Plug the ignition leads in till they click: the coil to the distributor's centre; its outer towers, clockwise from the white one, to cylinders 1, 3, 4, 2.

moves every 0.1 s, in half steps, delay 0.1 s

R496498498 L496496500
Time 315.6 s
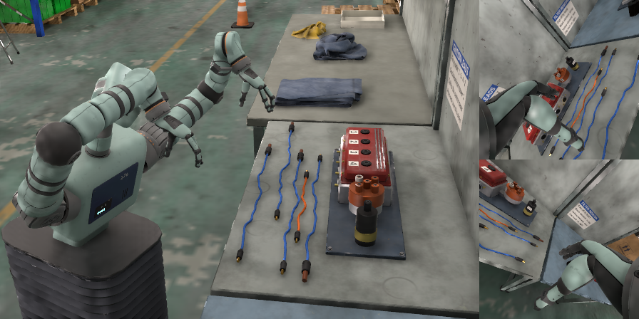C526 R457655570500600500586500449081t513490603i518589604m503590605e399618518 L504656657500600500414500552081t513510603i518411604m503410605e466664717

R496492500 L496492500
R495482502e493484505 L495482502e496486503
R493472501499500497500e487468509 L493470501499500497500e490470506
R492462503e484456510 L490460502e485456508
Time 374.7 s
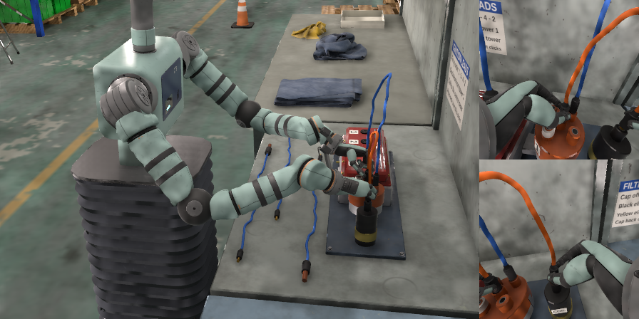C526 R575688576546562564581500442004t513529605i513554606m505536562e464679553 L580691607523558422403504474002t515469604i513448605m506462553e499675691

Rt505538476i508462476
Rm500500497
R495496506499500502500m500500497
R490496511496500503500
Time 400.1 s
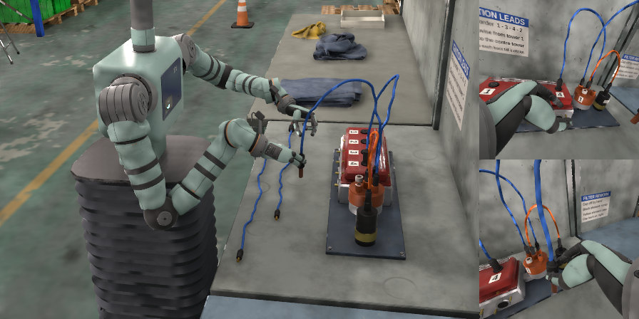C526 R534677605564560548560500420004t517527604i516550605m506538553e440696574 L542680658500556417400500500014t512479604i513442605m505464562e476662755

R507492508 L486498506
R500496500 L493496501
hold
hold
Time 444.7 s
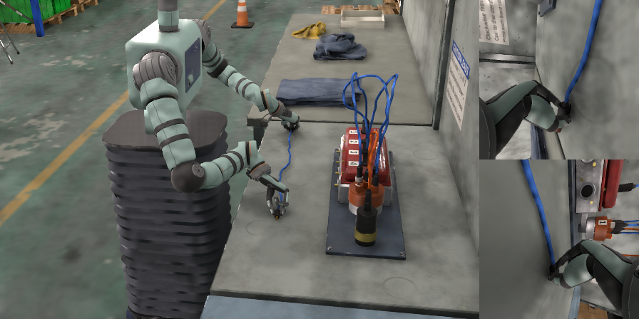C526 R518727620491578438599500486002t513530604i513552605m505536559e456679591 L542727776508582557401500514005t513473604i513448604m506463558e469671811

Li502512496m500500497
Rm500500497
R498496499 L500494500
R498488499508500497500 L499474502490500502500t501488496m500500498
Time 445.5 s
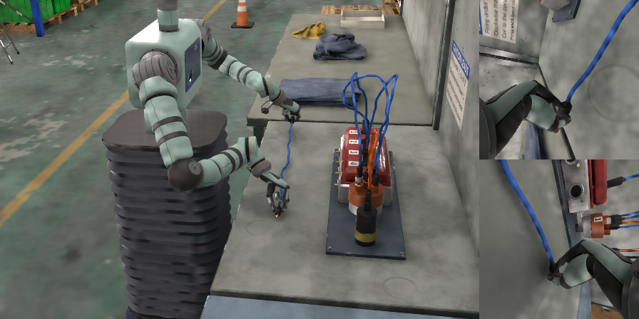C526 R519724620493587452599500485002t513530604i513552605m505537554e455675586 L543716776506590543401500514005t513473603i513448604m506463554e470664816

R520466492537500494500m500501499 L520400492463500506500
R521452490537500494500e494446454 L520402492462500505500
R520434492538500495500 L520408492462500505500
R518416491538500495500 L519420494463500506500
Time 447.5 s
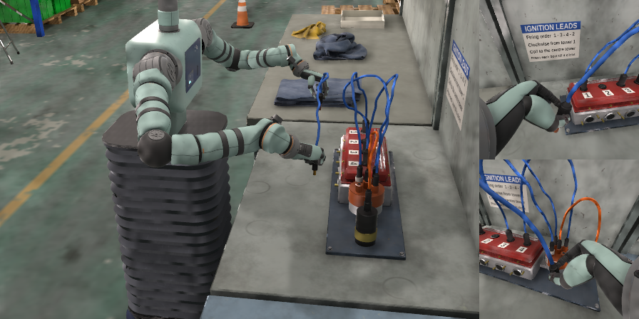C526 R544680605522576561595497470003t512530604i513552605m506538553e442644564 L564678729509575434401503490005t513473603i513448604m506462553e486664810

R527494469516516495500 L505490422484470496500
R530496468514518494500 L513492424487468496500
R533496470515518492500 L521492423487468496500
R536498473515518492500 L529494420486470497500t503488497
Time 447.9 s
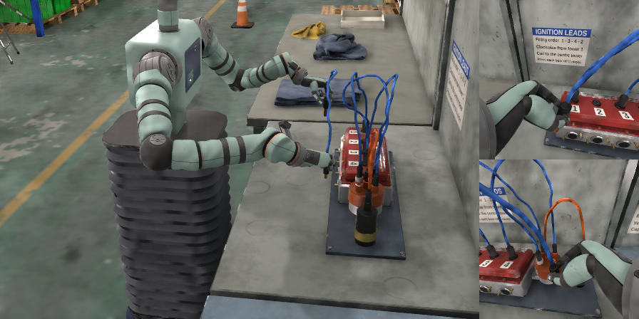C526 R551679598533567567590498457003t512530604i513552605m506538553e442648565 L567676711527567430406503467005t513473603i513448604m506462553e490679790

R538500477514518494500 L536496420486472497500
R547500481514518494500 L542498420488472496500e527512393
R555502489514516494500 L547502423488476496500e530498403
R553508506509512496500 L554508433493486496500e535486426
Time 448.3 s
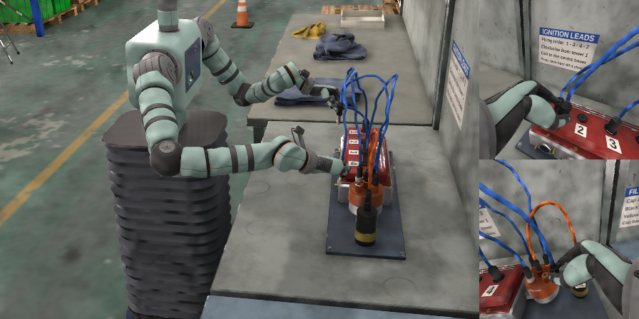C526 R562679593545557569584499446003t512530604i513552605m506538553e448653568 L576675693543559432415501447005t514473604i513448604m506462553e496685766

R548514524504506497500 L559512445498494499500e540476446
R538512532503504499500 L555514461e538472463
R526510533501502498500 L548516475
R515506528 L537512485
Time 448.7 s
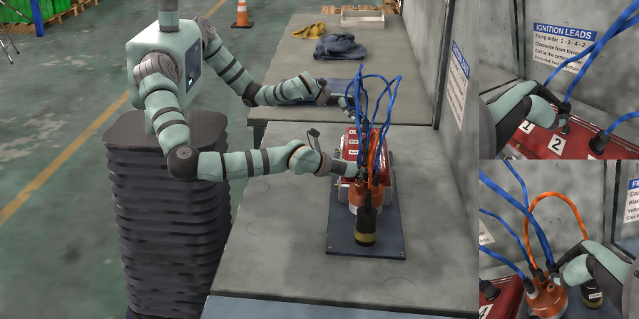C526 R573683598549553569582500442003t512530604i513552605m506538553e458660575 L590679680546557432418500443005t514473604i513448604m506462553e505680751

R510504521 L526508493
R503500513 L513504500
hold
R498496504
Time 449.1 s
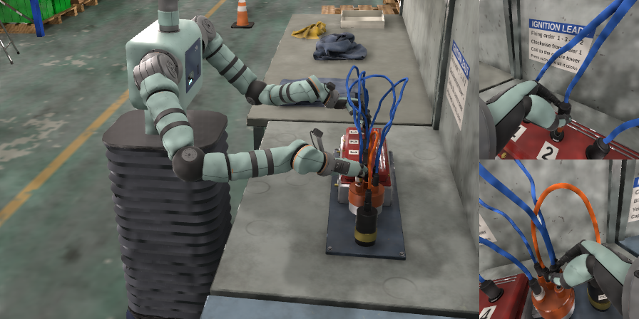C526 R574684600549553569582500442003t512530604i513552605m506538553e460662577 L594680679546557432417500443006t514474604i513447605m506462553e507678749

hold
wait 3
Lt501486495
L498496504
R497496505
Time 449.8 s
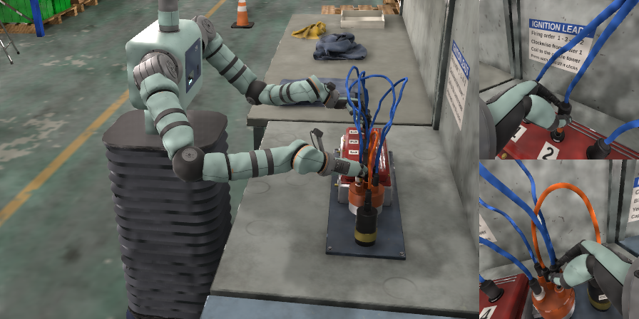C526 R574684600549553569582500442003t512530604i513552605m506538553e460662577 L594680679546557433417500443008t513475604i513447605m506462553e507678750

hold
hold
hold
R494500499 L498504504
R492502498 L497510505
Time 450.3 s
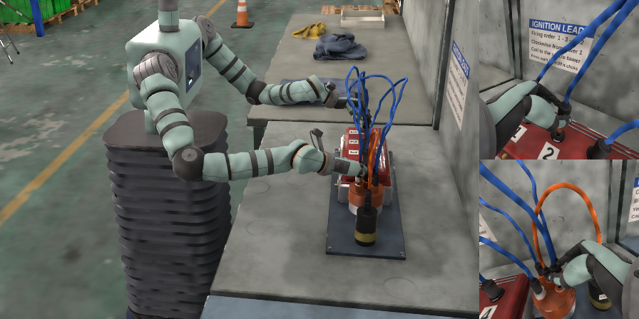C526 R574684601549553569582500442003t512530604i513552605m506538553e460662577 L594680679546557433418500443008t513475604i513447605m506462553e507678750

R494502499 L496508504
R497502501 L496504503
R498504504 L499502502
R498502504 L499504502
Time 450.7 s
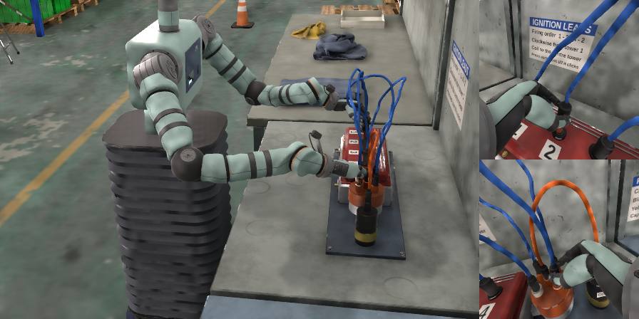C526 R573686600549553569582500442003t512530604i513552605m506538553e459662577 L593683680546557433418500443008t513475604i513447605m506462553e506679750

R498502504496500503500 L499504502
R500502504496500504500 L499504502501500503500
R502502505492500507500 L499504502503500504500
R502502505491500509500 L500504500503500504500
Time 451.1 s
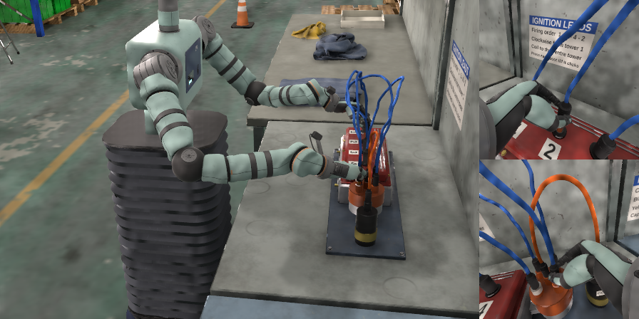C526 R573687600548555568582500442003t512530604i513552605m506538553e459662577 L594684679546558433417500444008t513475604i513447605m506462553e506679750

R500500504493500505500 L500500500503500504500
hold
hold
hold
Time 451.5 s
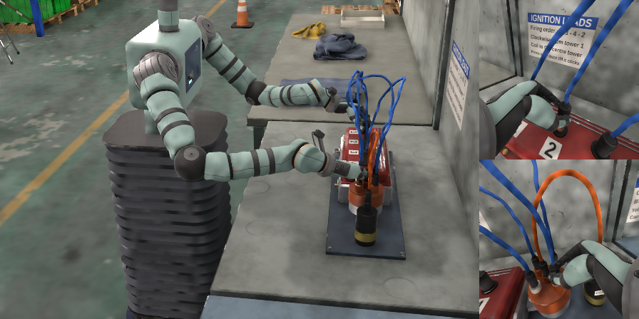C526 R574688601546560565582501442003t513530604i513552605m506538553e461662577 L594685679545560434418499443008t513475604i513447605m506462553e507678749

R499500506495500502500t502517493i503482493 L499500502t501482493i502516494
R498502508492500503500t503528486i505472486m500500501 L500504500502500501500t503471487i505527488
R499504506495500502500t504534481i507467481 L498510499t504465481i506532482
R497508505497500501500i507467480m500501500 L497516501i507533482e503498504
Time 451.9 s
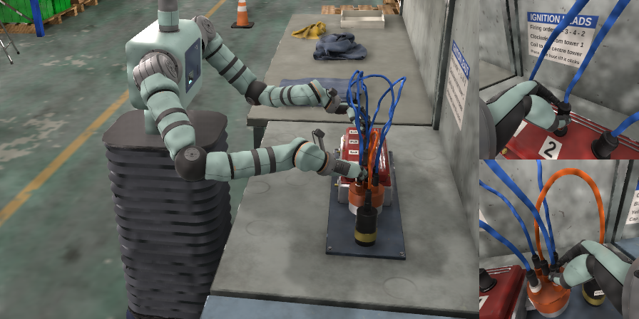C526 R574688601545563563582500442002t513530604i513552605m506537553e461662577 L594686679544561434418499443007t513474604i513447605m506462553e507678749

R497512505m500500499 L497522501t505465481i507533481e505496507
R500516504t505533481 L500526500t504466482i506534481e505496507
R500518504 L500528500e501500503
R500522504 L500534500e497504501
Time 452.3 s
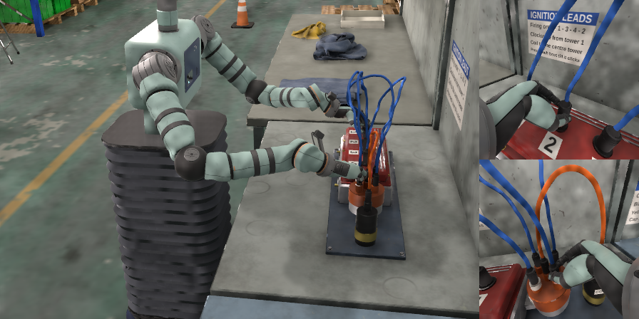C526 R574689602546563563581498442001t514531604i514552605m506538553e462663578 L594690679545560434418500443006t515473604i514446605m506462553e508678750

R501524503 L503534499
R501524503 L503526499
R501524503 L501520498
R503520504 L503520499
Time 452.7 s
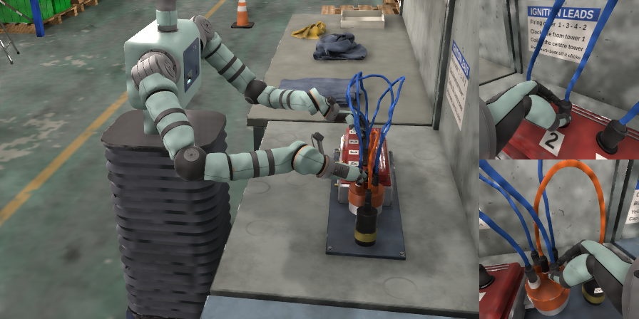C526 R574690601546563563581498442001t515532603i514552605m506538552e462663579 L594693679545560434417500444006t516473604i514446605m506462553e507678750

hold
hold
R503510504 L503512499501500503500
R501504503499500502500 L500504500
